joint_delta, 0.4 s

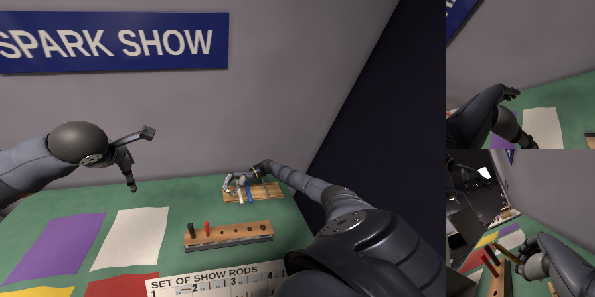R joints 19 51 -33 69 138 -72 -41, 449 -269 960, -40 80 -45, 84 51 16, 7, tips 15 37 125, 21 59 123, 4 58 121, -12 69 122, -28 71 110. L joints 89 28 -76 113 57 -97 79, 518 47 1204, 0 0 -100, -100 0 0, 96, tips 15 12 123, 21 -106 124, 4 -106 125, -13 -107 122, -28 -104 102. Torso joints 830. Base. Head -30 40. Camera 124 -43 1551, 66 -39 -64, -50 -86 0

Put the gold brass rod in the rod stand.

R424491538524583512564493t500515495i500494498m501495497r500500500l500500500 L501500501500501499500500 T499 B500500500
